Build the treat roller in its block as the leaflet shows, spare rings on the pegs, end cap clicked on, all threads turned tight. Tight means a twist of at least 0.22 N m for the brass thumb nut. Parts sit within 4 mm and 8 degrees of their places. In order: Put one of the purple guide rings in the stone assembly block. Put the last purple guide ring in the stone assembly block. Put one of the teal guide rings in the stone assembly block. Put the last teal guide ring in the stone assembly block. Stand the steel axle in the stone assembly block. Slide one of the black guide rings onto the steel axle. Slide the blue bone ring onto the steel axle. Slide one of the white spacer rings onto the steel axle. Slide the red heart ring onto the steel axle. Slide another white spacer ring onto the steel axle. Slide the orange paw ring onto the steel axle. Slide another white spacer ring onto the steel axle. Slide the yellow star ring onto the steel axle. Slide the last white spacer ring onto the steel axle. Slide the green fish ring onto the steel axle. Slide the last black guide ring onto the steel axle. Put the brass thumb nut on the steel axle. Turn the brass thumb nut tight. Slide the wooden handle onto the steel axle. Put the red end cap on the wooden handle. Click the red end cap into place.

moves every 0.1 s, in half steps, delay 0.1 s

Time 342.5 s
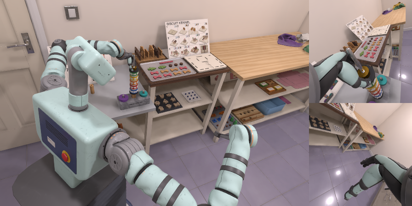C541 R595671377500600500563500578081t513490603i518589604m503590605e547652299 L481665517536593496482503402027t513488604i513434605m505464562e386633500

hold
hold
hold
Lt500496500i500505500
hold
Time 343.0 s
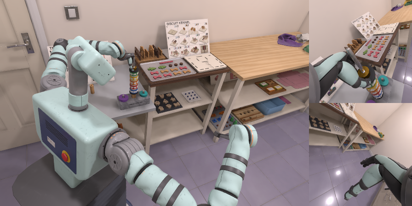C541 R595670377500600500563500578081t513490603i518589604m503590605e547652299 L481665517536593499488503401027t513488604i513434605m505464562e388632500

Lt500496500
Lt500496500i500505500
hold
Lt500497500i500505500
Lt500497500i500499500
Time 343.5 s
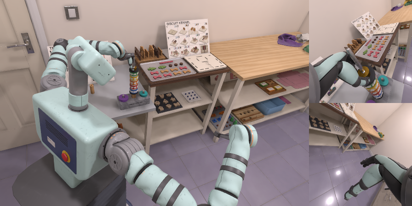C541 R595671377500600500563500578081t513490603i518589604m503590605e547652299 L481665517536593499488503401018t513483604i513441605m505464562e388632500

Lt500496500i500506499
Lt501484496i502517495m500500498
Lt502474491i504529489m500500497
Lt503470489i505530487
Lt503470488i505531486m500500497
L497496499500504500500m500500497
L497498499500514500500
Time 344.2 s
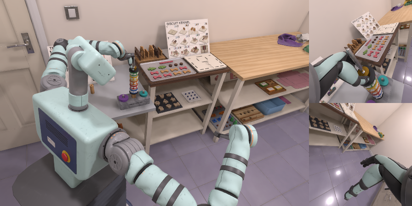C541 R595671377500600500563500578081t513490603i518589604m503590605e547652299 L481665517536593499488503401015t513480604i512443605m505464559e388632500

L497498499500526500500m500500497
L496496500500538500500
L496496502500538500500
L498496501499532498500t500470488m500499498
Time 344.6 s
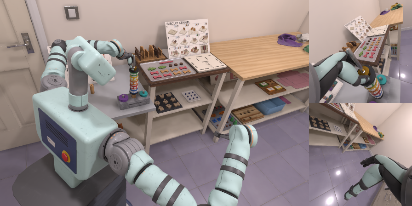C541 R595671377500600500563500578081t513490603i518589604m503590605e547652299 L481665517535593492470503405014t515480604i512442605m505464555e384634499

L497496499499520498500
L498496496500508500500
hold
Lt496471488m500499499
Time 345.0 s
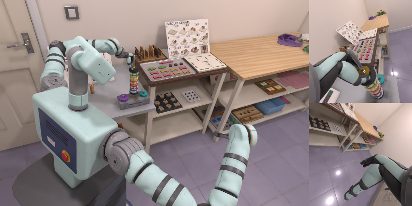C541 R595670378500600500563500578081t513490603i518589604m503590605e547652299 L481665517534593487456504410015t518480604i512443605m505463554e381635499

hold
L498496496500504500500
L498496496500514500500
L498496496498524501500t495471488
L499496498497536499500
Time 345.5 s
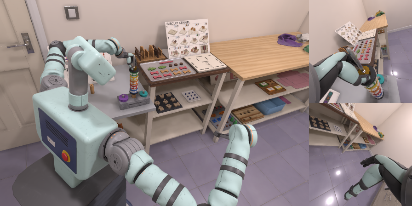C541 R595670378500600500563500578081t513490603i518589604m503590605e547652299 L481665517533593486453504412015t518480604i512443605m505462553e381635499

L499496498499546498500
L499496498500542500500t493471488i506531486
L498496496498530501500
L498496496497518499500t491470488
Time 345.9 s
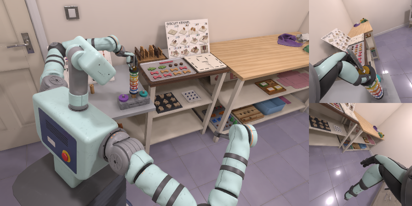C541 R595670378500600500563500578081t513490603i518589604m503590605e547652299 L481665517528593478430504428015t519480604i512443605m505462553e379638499

hold
L497496495500504500500
hold
L497496495500504500500t490471488i506532486
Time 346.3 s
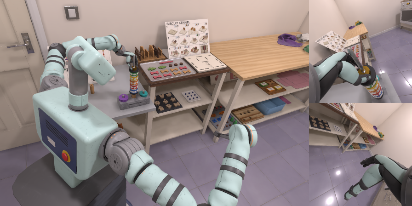C541 R595670378500600500563500578081t513490603i518589604m503590605e547652299 L481665517527593475426504433015t519479604i512442605m505462553e380638499

L498496496500514500500
L498496496498526501500t489470487i506532485
L498496496498530501500
L498496496500528500500
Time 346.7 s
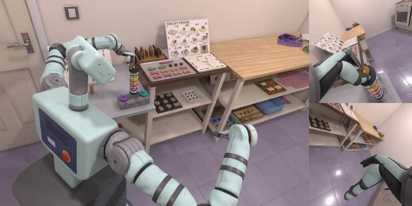C541 R595670378500600500563500578081t513490603i518589604m503590605e547652299 L481665517524593473420503440015t518479604i512442605m505462553e380639499

L498496496500518500500t490471488
hold
L496496497500504500500
hold
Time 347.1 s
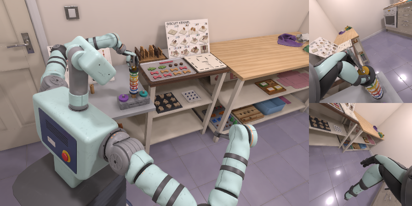C541 R595671378500600500563500578081t513490603i518589604m503590605e547652299 L481665517521593470414503450015t517480604i512442605m505462553e382641499

hold
Lt494477492i505526490
Lt496492498i502509498
Lt500501500i500499500
Li500499500
Lt499502500i500499500
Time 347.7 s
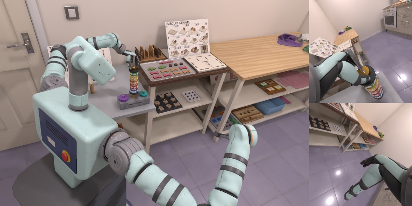C541 R595670378500600500563500578081t513490603i518589604m503590605e547652299 L481665517521593470413503450018t517481604i512440605m505462553e382641500

Lt499503500i500499500
Lt499507500i500496500m500501501
Lt498508500i501492500m500501505
Lt497506500i501492500m500502506
